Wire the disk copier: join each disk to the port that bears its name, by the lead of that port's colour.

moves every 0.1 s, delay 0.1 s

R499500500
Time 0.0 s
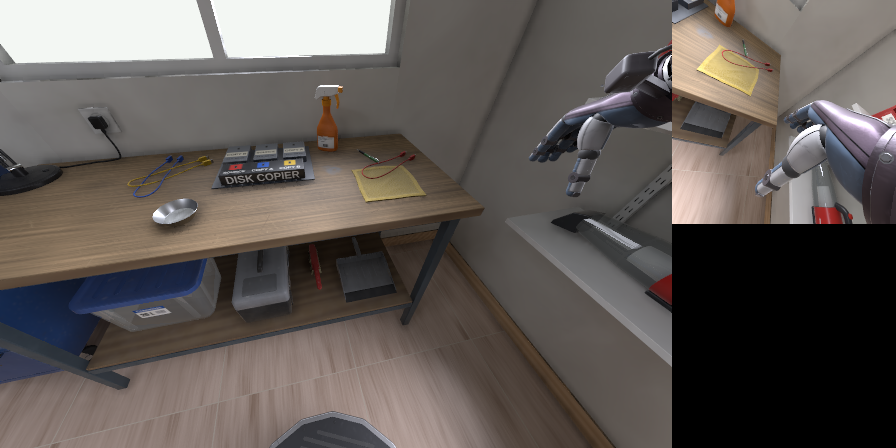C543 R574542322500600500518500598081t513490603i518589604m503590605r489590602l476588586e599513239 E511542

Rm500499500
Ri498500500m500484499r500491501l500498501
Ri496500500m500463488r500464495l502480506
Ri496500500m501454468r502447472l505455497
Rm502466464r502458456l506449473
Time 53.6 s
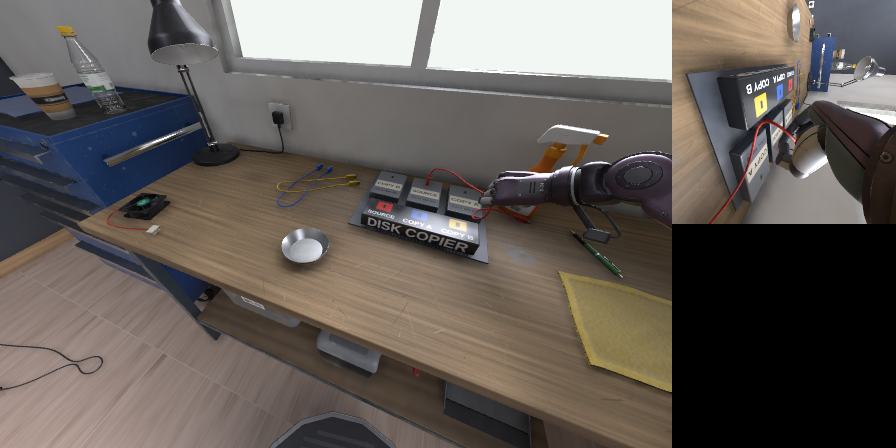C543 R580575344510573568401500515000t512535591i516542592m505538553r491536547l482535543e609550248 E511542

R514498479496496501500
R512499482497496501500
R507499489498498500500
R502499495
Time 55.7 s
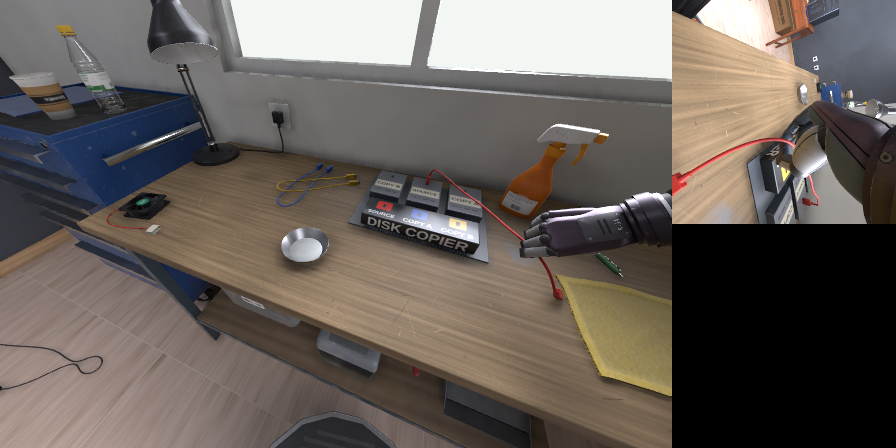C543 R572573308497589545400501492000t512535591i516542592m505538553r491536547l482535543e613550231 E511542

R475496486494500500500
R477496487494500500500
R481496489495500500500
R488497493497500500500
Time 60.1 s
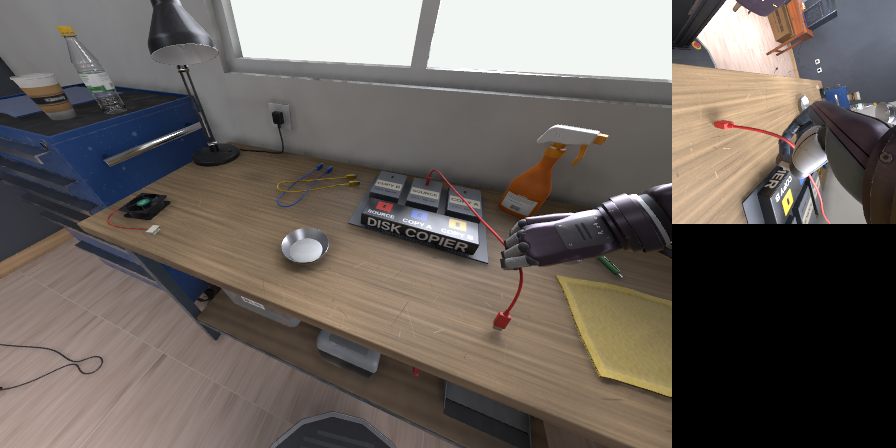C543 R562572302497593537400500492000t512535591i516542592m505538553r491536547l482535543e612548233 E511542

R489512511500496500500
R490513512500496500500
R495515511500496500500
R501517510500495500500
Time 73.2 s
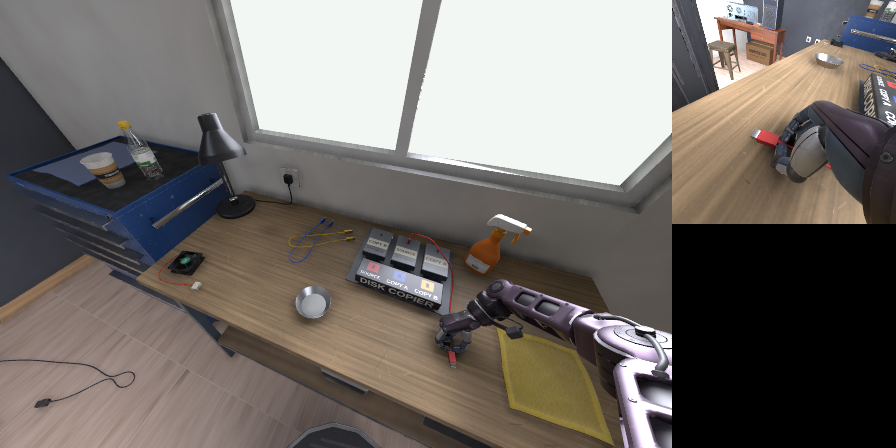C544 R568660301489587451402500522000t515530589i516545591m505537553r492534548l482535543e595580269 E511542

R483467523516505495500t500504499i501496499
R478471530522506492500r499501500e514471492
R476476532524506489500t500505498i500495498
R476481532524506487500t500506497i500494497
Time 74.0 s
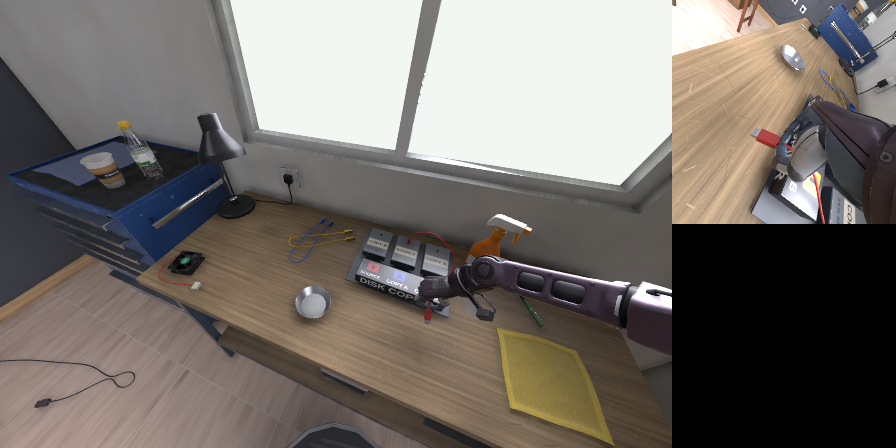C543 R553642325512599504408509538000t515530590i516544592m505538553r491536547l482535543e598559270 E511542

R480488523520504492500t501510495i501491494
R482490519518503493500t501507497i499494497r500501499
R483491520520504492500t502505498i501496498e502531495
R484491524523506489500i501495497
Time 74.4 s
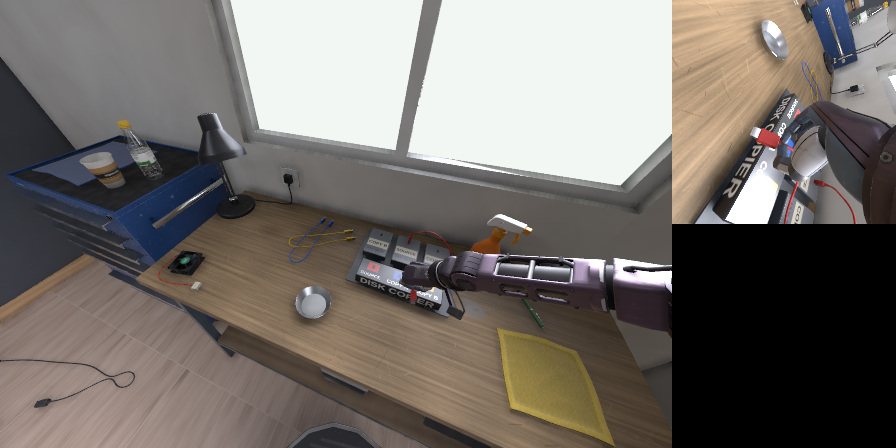C544 R547638334522594526411509544000t513531590i516544592m505538553r491536547l482535543e596556274 E511542

R484490526525508487500t502507497i501494497
R482489527524508485500t502508496i501493496
R480489526521508484500t502509495i501492495
R482490525518508484500t502510495i501491494
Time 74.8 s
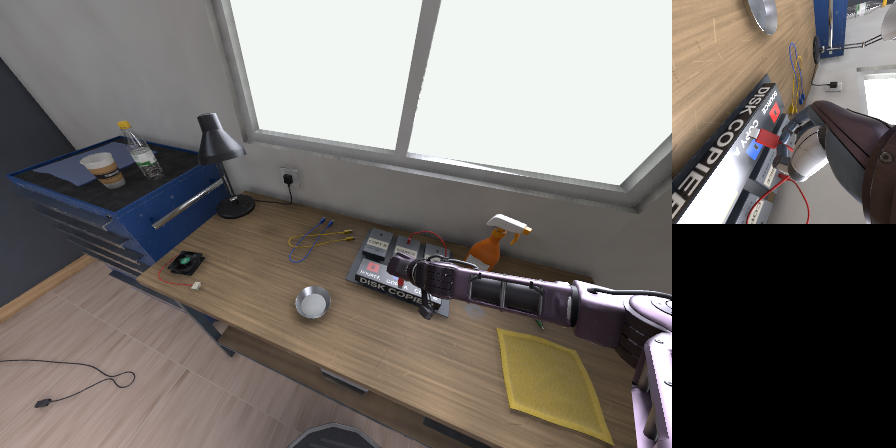C543 R540633346542574552417508555000t514531591i517544592m505538553r491537547l482535543e590573277 E511542

R485492521513507487500t502511494i501490494
R488494516509505490500i502490494
R493496509505503494500t502510495i502491495
R497498503t502507497i501494497
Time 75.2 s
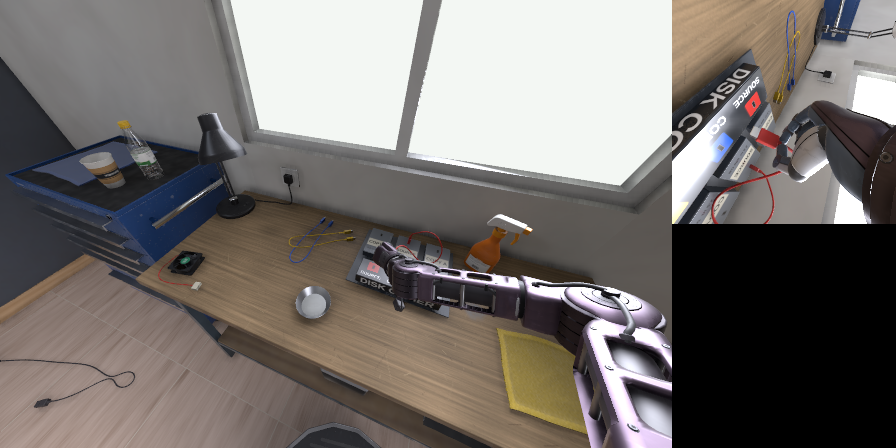C544 R535630354557557559423511563000t514531591i516543592m505538553r491537547l482535543e582578283 E511542

Rt502506497i501495497
hold
Rt501506497
Rr500499501
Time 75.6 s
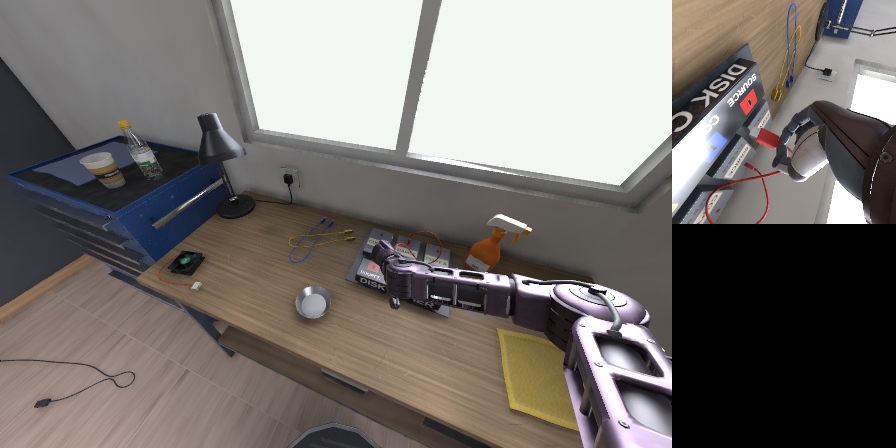C544 R535630355558556559424511564000t514530591i516544592m505538553r491537547l482535543e582578283 E511542

hold
B500501500
R500500499
B500502499
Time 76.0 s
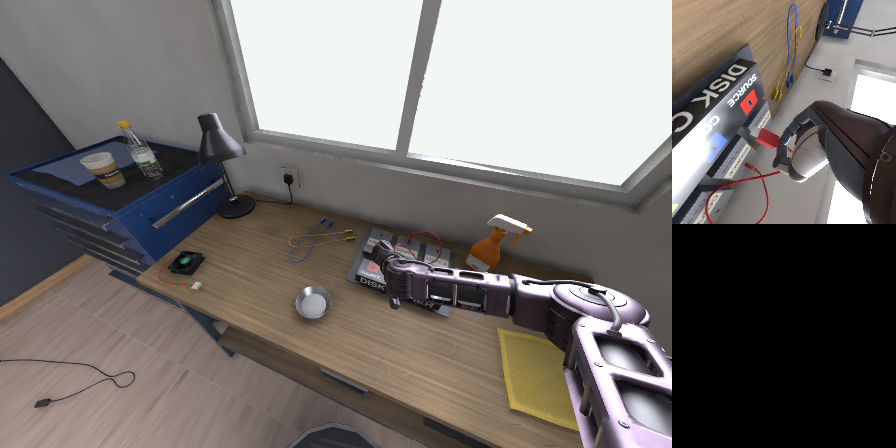C544 R535630354558556559424511564000t513530591i516544592m505538553r491536548l482535543e582578283 E511542

R501499499 B500503499
R501499499 B500504499
R501499499500499500500 B500504498
R501499499 B500504498
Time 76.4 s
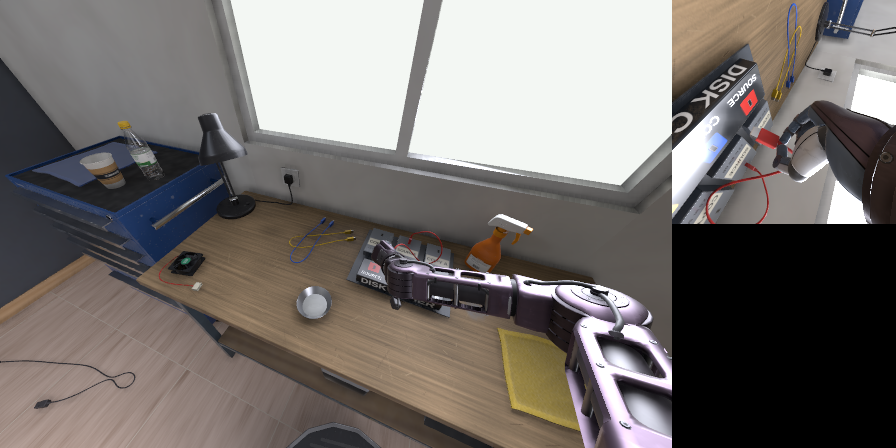C544 R536630354558556559424511564000t513530591i516544592m505538553r491536548l482535543e582578282 E511542

R502499499 B500504498
R502500499 B500505498
R503500499 B500506497
R503500499500499500500 B500506497
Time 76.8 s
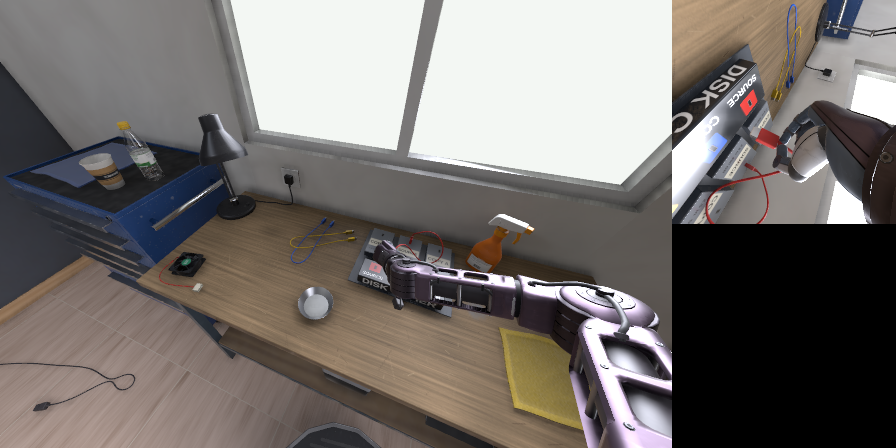C544 R537630354557556560423511563000t513530591i516544592m505538553r491536548l482535543e583577282 E511542

R503499499 B500507497
R504499499 B500507497
R504499499 B500508497
R504499499500499500500 B500508497
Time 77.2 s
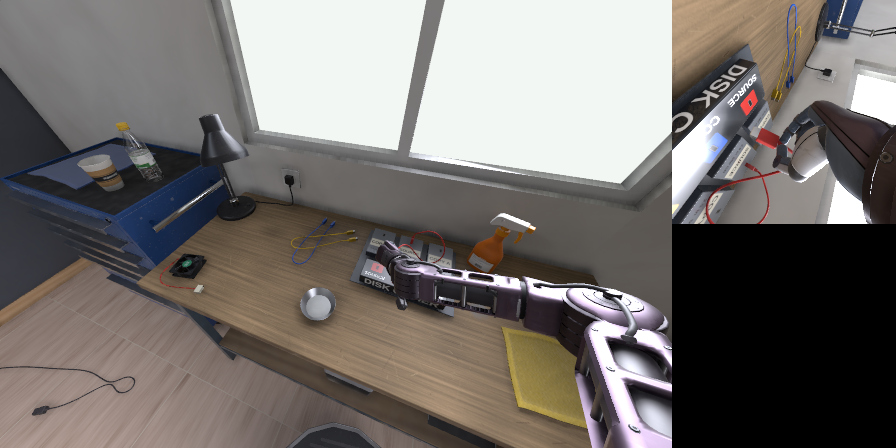C544 R539630354557556560423511562000t513530591i516544592m505538553r491536548l482535543e585577281 E511542

R505499499e504495498 B500509496
R505500499500499499500 B500510496
R505499499 B500510496
R505500498500499500500 B500510496
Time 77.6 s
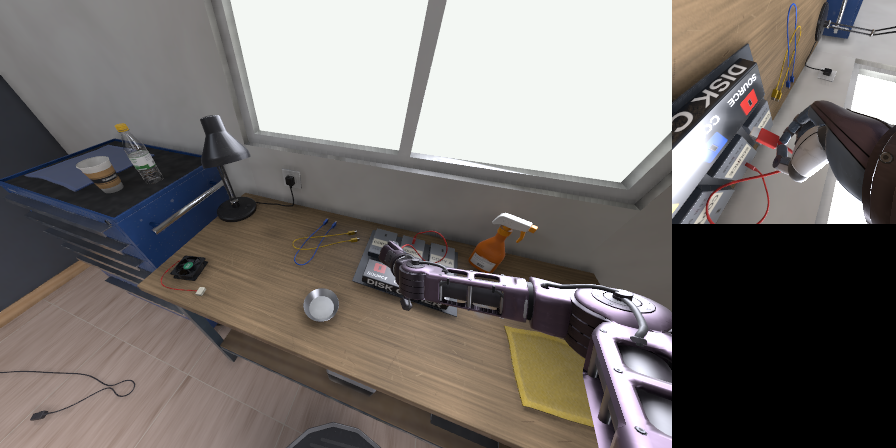C544 R541630354556556561422511562000t513530591i516544592m505538553r491536548l482535543e586576280 E511542

R506499498 B501510495
R507500498500499500500 B501511495
R506500499 B500512495
R506500499500498500500 B500512495
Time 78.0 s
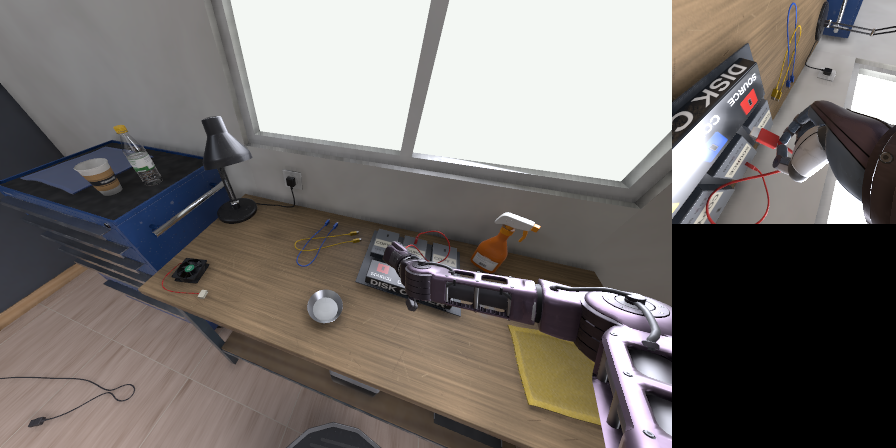C544 R544630354555556562421511561000t513530591i516544592m505538553r491536548l482535543e588575278 E511542

R506499499 B500512495
R508499499 B500513495
R508499499500499500500 B500513494
R507499499 B500514494
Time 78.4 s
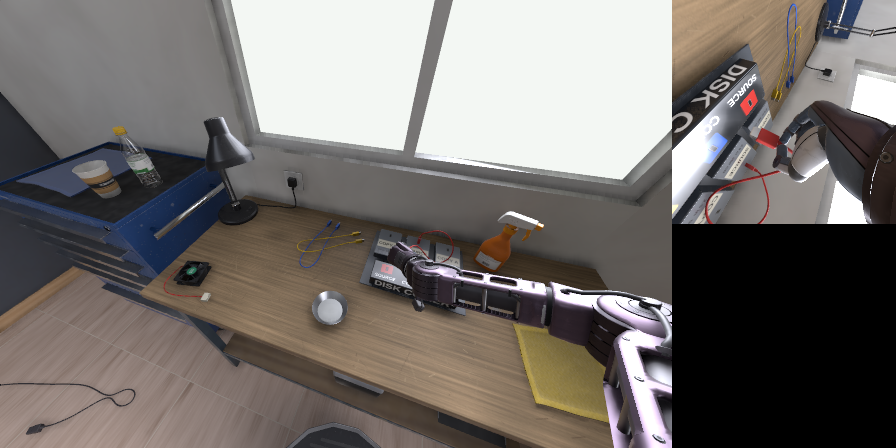C544 R547630354554556562420511559000t513530591i516544592m505538553r491536548l482535543e590574276 E511542

R508499498500499499500 B500514494
R508499499500498499500 B500514494
R508499499 B500514494
R509500499500499500500 B500515494
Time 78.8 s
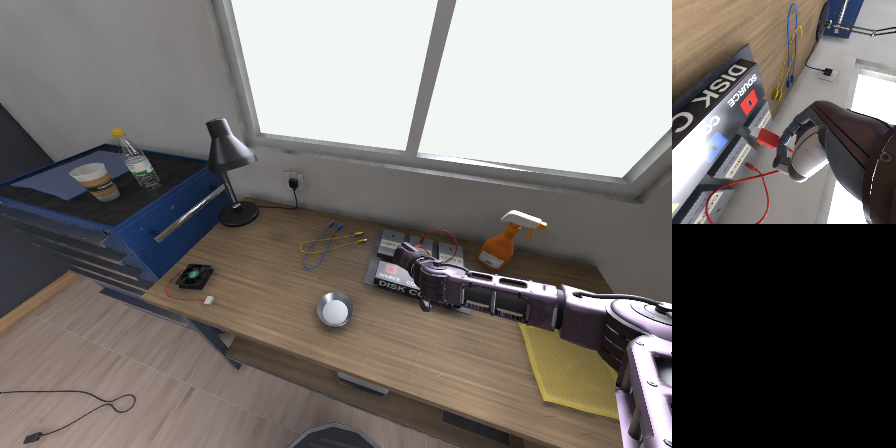C544 R550630353553556564419512557000t513530591i516544592m505538553r491536548l482535543e592574274 E511542

R509500499500499500500 B500516493
R508499499500498500500 B500515493
R509499499 B500516493
R510499499501499500500 B501516494
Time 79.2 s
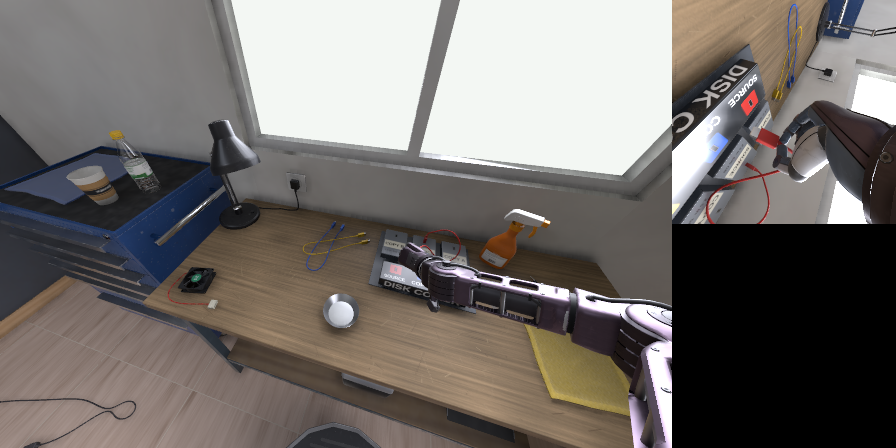C544 R554630353552556564418511556000t513530591i516544592m505538553r491536548l482535543e595573271 E511542

R509499500501499500500 B501516493
R509499500500498500500 B500516493
R510500499 B500516493
R510499498500498500500 B500517493
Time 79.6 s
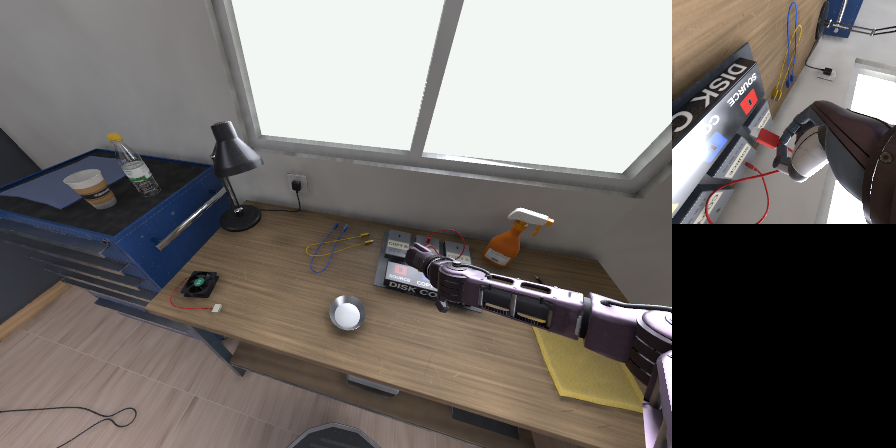C544 R558630353550556566417511554000t513530591i516544592m505538553r491536548l482535543e596572269 E511542

R510499499 B500517493
R510499500500498500500 B500517493
R510499500 B500517493
R511500500500499500500 B500518492
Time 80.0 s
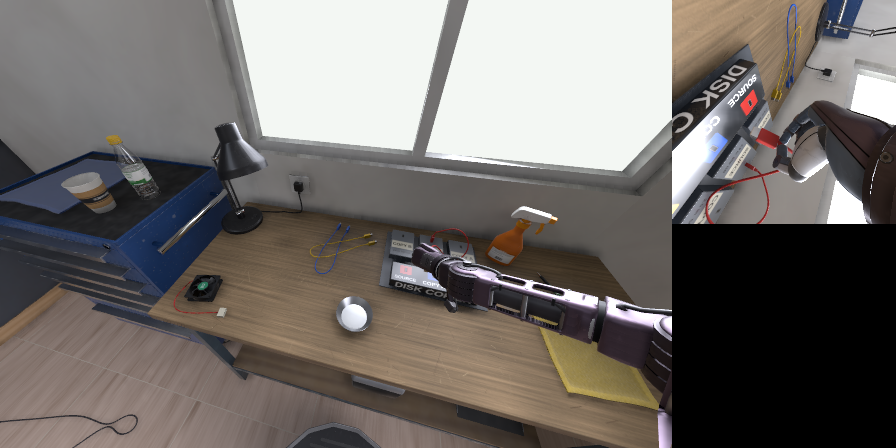C544 R563630353549556567416511552000t513530591i516544592m505538553r491536548l482535543e598571266 E511542

R510500500500499500500 B500518492
R509499500500498500500 B501518492
R510499500 B501517493
R511500500500498500500 B500517493
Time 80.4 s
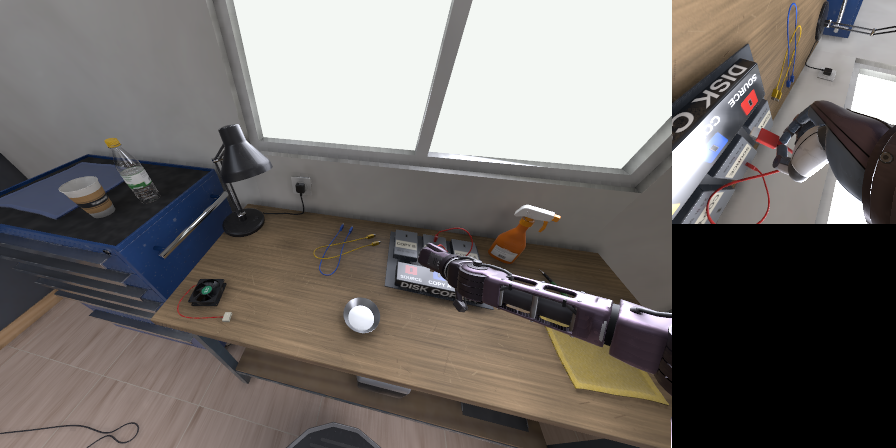C543 R567630354547556568415511551000t513530591i516544592m505538553r491536548l482535543e600570265 E511542

R511500499 B500518493
R510499499500498499500 B500518492
R509499500 B500518492
R510499501500498500500 B500517492
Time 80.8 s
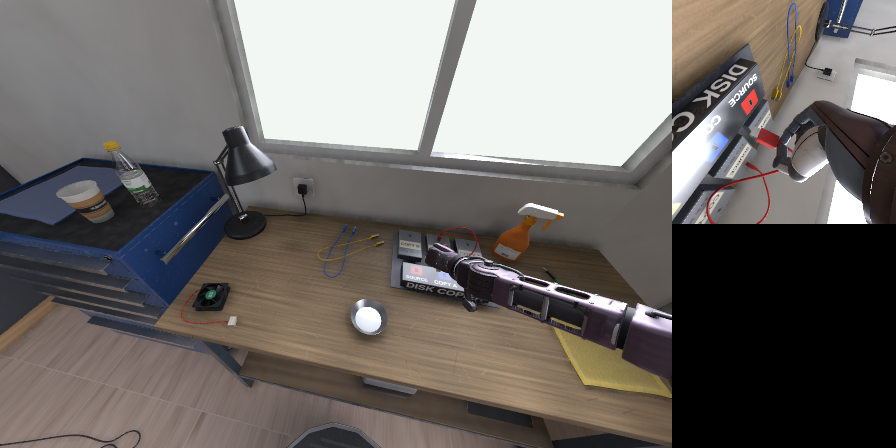C543 R571630354546556569413511549000t513530591i516544592m505538553r491536548l482535543e601569263 E511542

R511499500 B500517493
R511499500500498500500 B500518493
R510499500 B501518493
R510499501500499500500 B501517492
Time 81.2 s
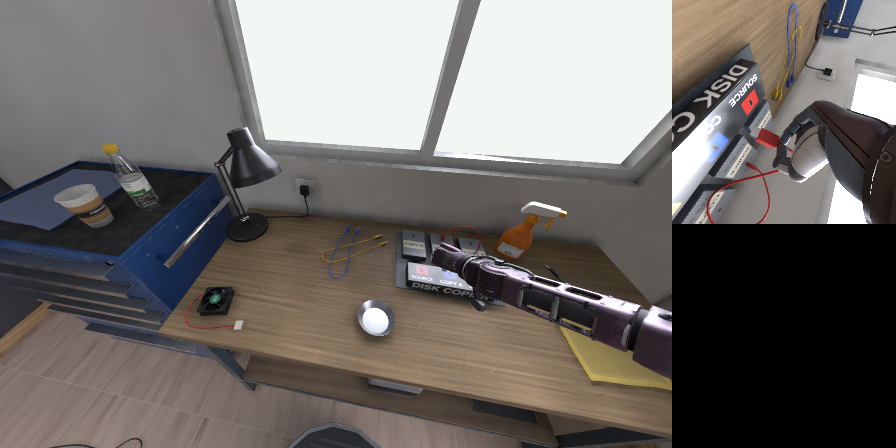C543 R576630354544556570412511547000t513530591i516544592m505538553r491536548l482535543e601568262 E511542

R510500501500498500500 B500517492
R511500500 B500517493
R510499500 B500517493
R509499501500499500500 B500517493
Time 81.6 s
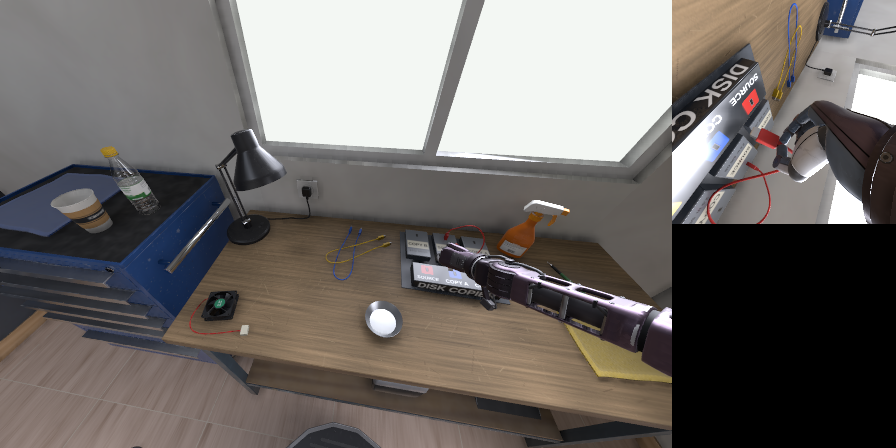C543 R580630355543556571411511545000t513530591i516544592m505538553r491536548l482535543e602568261 E511542

R509499501500498500500 B500516493
R509499500 B500516493
R510499500500498500500 B500516493
R509499501 B501516493
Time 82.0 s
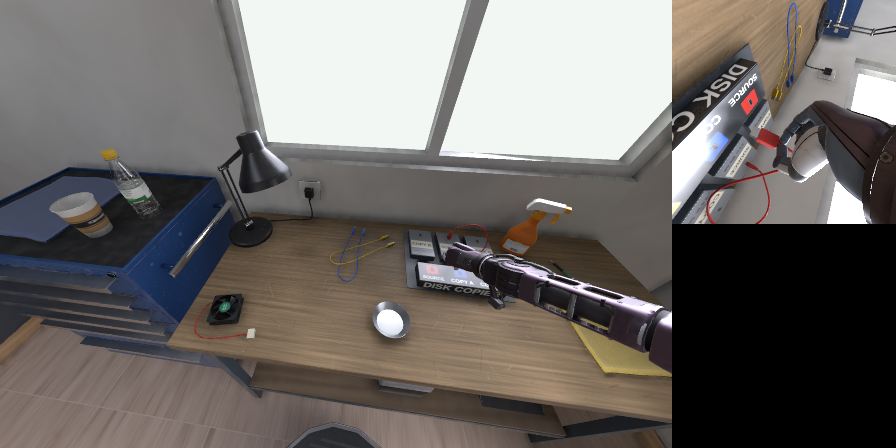C544 R584630355541557571410511543000t513530591i516544592m505538553r491536548l482535543e603567260 E511542

R509499501 B501516493
R509500501500499499500 B500516494
R509499501500498499500 B500515494
R508498500 B500514494
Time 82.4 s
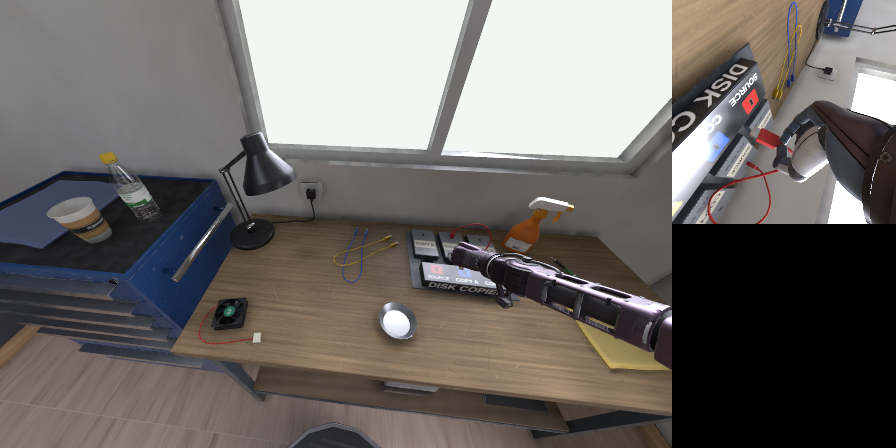C544 R588630356540556572410511541000t513530591i516544592m505538553r491536548l482535543e603566260 E511542

R508499501500499500500 B500514493
R508500501500499500500 B500515494
R507499501 B500514494
R507499501500499500500 B500513494
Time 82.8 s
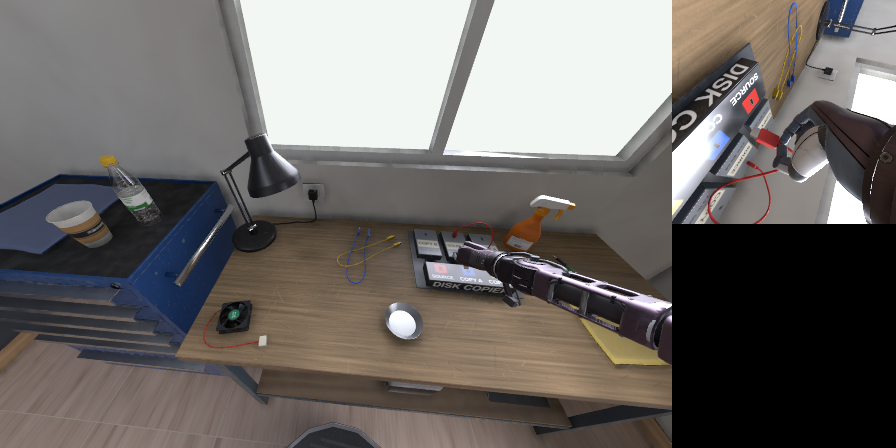C543 R592630356539556573409511540000t513530591i516544592m505538553r491536548l482535543e603566261 E511542

R507499501500498500500 B500513494
R508500501 B500513495
R506499501 B500512495
R506499501501499500500 B500512495
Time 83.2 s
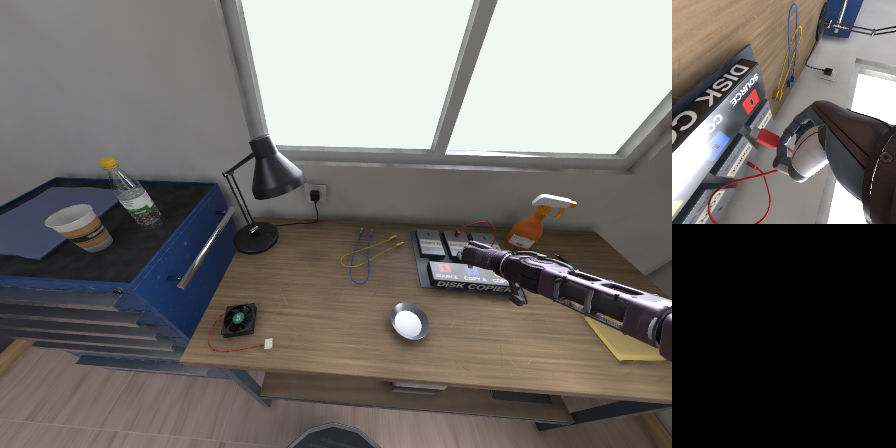C544 R595630357537556574408511538000t513530591i516544592m505538553r491536548l482535543e603565261 E511542

R506499500 B500512495
R507499500500499500500 B500511495
R506499500 B501510496
R505499501500499500500 B501510496
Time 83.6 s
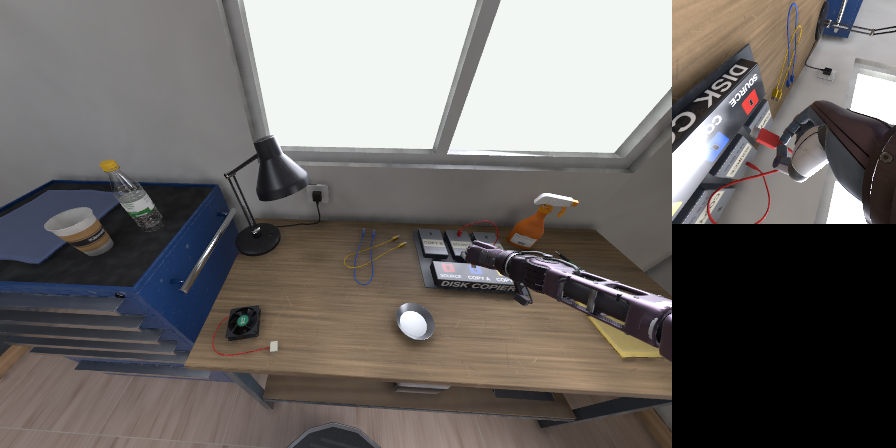C543 R598630357536556574408511537000t513530591i516544592m505538553r491536548l482535543e603566262 E511542

R505500501 B500510496
R505499501500499499500 B500509496
R504498500 B500508496
R505499500 B500508496
